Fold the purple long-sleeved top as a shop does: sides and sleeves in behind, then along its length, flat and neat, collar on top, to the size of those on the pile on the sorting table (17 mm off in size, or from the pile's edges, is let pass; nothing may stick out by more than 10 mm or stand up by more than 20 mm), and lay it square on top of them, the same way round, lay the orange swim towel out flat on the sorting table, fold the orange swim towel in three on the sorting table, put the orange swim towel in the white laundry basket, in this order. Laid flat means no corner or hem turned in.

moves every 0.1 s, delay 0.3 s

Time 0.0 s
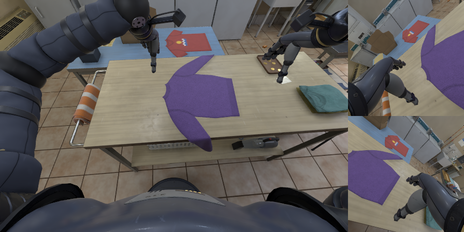C557 R586570346500600500502500600096t515488623i521606624m504606625r487607622l472604602e633562271 L484575365500600500498500400096t515512623i521394624m504394625r487393622l472396602e409550316 E501558

hold
E491498
E467494
E433487
E399481
E376476
E367475
E374476
E396481
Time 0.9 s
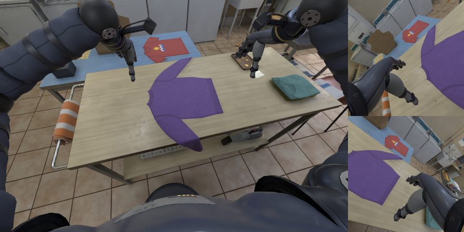C555 R559570361500600500480500598096t515488623i521606624m504606625r487607622l472604602e622563298 L456576357500600500520500402096t515512623i521394624m504394625r487393622l472396602e394551293 E488555

E431487
hold
hold
hold
hold
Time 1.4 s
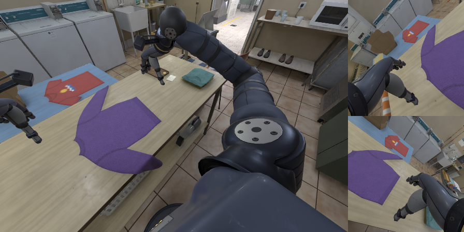C548 R476572370500600500427500569096t515488623i521606624m504606625r487607622l472604602e563565354 L393578307500600500573500432096t515512623i521394624m504394625r487393622l472396602e380553218 E453549

hold
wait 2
E512503
E538511
E571521
E599528
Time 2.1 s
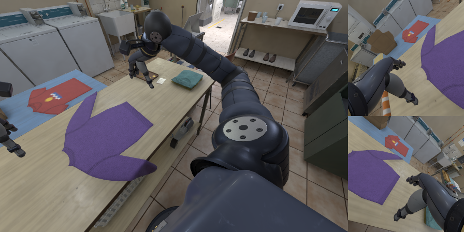C548 R469573368500600500424500565096t515488623i521606624m504606625r487607622l472604602e557565357 L390578301500600500576500435096t515512623i521394624m504394625r487393622l472396602e381553212 E450548

E610531
E600528
E572521
hold
hold
